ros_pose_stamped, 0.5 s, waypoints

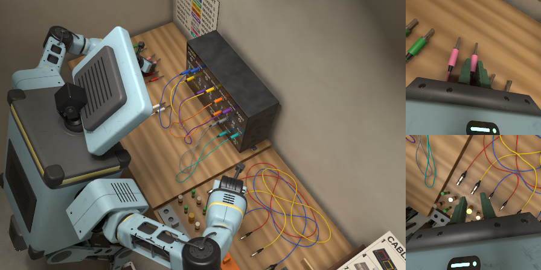R 474 -306 175, 26 27 -93, 70 -71 -1, 30. L 593 511 16, 69 24 -68, 32 -95 0, 13. Base. Camera 10 -743 1519, 32 43 -84, 84 -53 5
right_pose: {position: {x: 0.4737, y: -0.3056, z: 0.1754}, orientation: {x: -0.908, y: -0.372, z: -0.174, w: 0.079}}
right_gripper: {position: 0.0298}
left_pose: {position: {x: 0.5935, y: 0.5106, z: 0.0156}, orientation: {x: -0.905, y: -0.147, z: -0.393, w: 0.066}}
left_gripper: {position: 0.0126}
base: {forward: 0.0000, left: 0.0000, turn_left: 0.000}

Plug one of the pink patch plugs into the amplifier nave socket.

right_pose: {position: {x: 0.4737, y: -0.3055, z: 0.1756}, orientation: {x: -0.908, y: -0.372, z: -0.174, w: 0.079}}
left_pose: {position: {x: 0.5590, y: 0.4968, z: 0.0872}, orientation: {x: -0.926, y: -0.132, z: -0.351, w: 0.054}}
left_gripper: {position: 0.0004}
base: {forward: -0.0001, left: 0.0000, turn_left: 0.000}
